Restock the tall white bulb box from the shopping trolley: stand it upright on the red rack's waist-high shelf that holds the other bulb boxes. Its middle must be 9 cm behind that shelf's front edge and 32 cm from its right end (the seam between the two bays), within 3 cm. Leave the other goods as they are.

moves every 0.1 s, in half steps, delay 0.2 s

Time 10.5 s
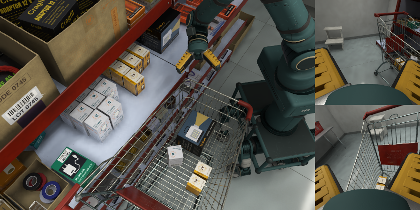C558 R535675393496522403403524510087e565593406 L706676334418510444445514582087e757593391

hold
R498510496502502500500
R497526490504504498500
R494546479506508497500
R491566473511512493500
R489582469515518492500
R490592465519522490500
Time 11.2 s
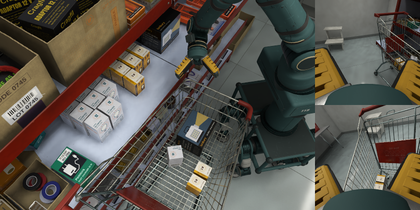C558 R533684389491527404405526516087e561596404 L706676334418510444445514582087e757593391

R490598465521524490500
R490598467523526488500
R489592471525528489500
R493586473525528489500
R493586475525528489500
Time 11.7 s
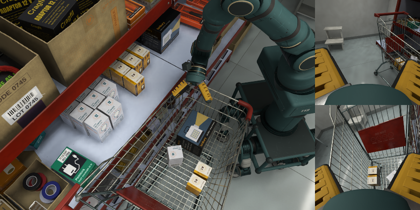C558 R530709380475545414413529541087e552606398 L706676334418510444445514582087e757593391

R492584477523528488500
R492582479525528489500
R494580479525528489500
R494580479523526488500
R494582481523526488500
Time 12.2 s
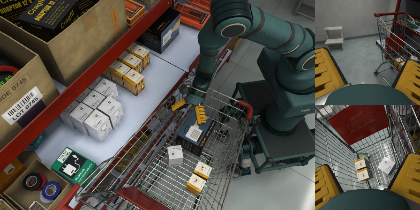C558 R529731374462565434430525566087e546617388 L706676334418510444445514582087e757593391

R494584481523528488500
R496586481525528489500
R494590481525528489500
R494594481523528488500
R496590485521524488500e515574415
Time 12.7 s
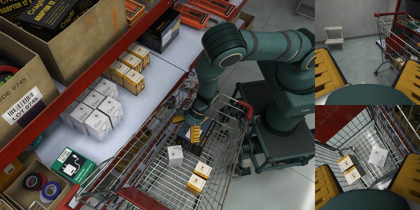C558 R527754369457581460450515585087e543631373 L706676334418510444445514582087e757593391

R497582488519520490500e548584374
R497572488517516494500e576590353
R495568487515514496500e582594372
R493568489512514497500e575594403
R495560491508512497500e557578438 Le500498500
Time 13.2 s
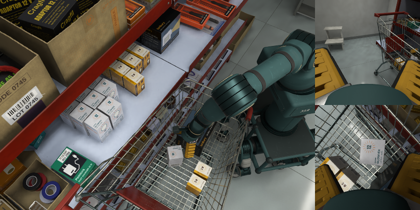C558 R526775366459589481467505594087e556653345 L706676333418510444445514582087e757593391

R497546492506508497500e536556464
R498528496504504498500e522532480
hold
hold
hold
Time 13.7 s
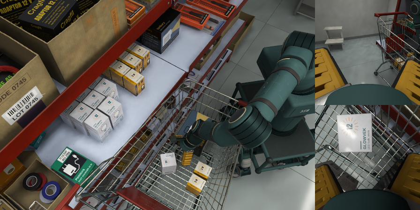C558 R526785365460591488473500596087e564666336 L706676334418510444445514582087e757593392

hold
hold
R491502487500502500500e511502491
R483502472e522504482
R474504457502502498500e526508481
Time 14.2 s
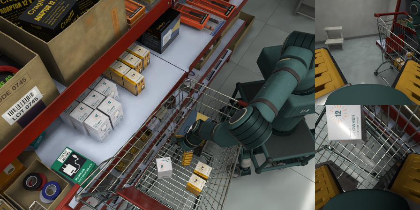C558 R525785364460591489474500596087e565667335 L706676334418510444445514582087e757593392

R469510450502504498500e530516479
R465520456e522526486
R466534464500502500500e498534504
R470538481e487532513
R475534489
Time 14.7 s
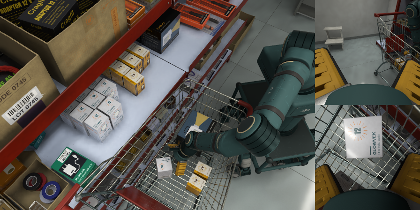C558 R517790353460591490476500597087e570672332 L706676333418510444445514582087e757593391

R485528494
R488522497
R492512499
hold
hold
